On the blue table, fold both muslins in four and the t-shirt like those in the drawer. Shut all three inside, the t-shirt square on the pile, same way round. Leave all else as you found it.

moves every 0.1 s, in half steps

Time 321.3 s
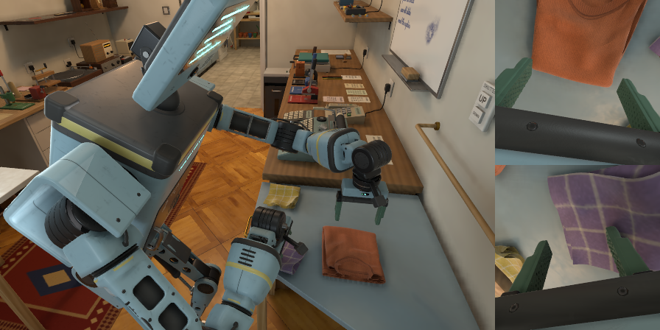C533 R520674403525586544458550425064e472646314 L572649404501600500402501519099e527612464

R487506466
R486504468
R486504470
R489504476
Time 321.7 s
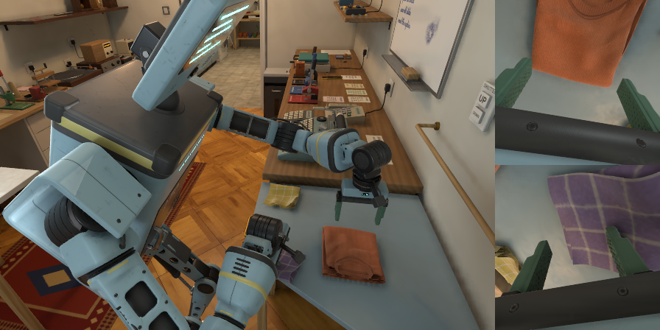C533 R517674397525587544458550425064e468645307 L572649404501600500402501519099e527612464

R493504483
R496504491
hold
hold
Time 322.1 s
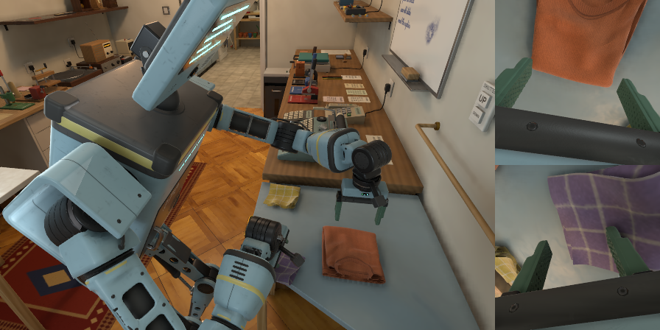C533 R517674395525587544458550425064e467645305 L572649404501600500402501519099e527612464

R499492496502500500500
R499480494506500499500
R497468493507500497500
R494462489509500494500
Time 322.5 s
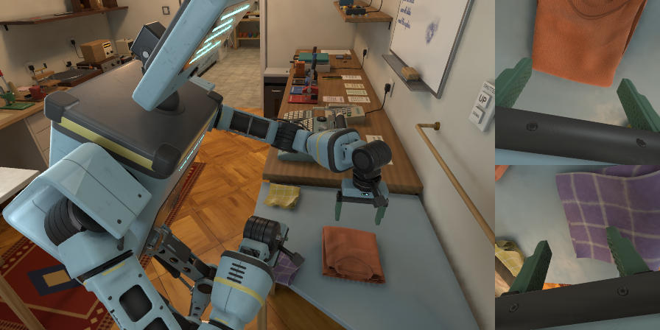C533 R516669394526584547459554427065e466644303 L572649404501600500402501519099e527612464

R491472483513500492500
R487486476515500491500
R483492463517500491500
R477494455517500491500e435482435
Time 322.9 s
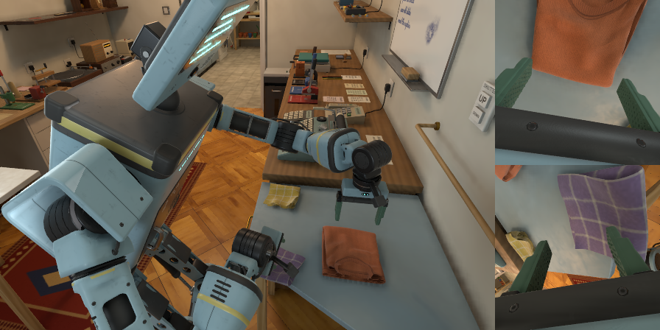C533 R513665387532576557463565434065e457643294 L572649404501600500402501519099e527612464

R475496452517500491500
R475496452519500490500
R478496457519500490500
R484498466517500491500
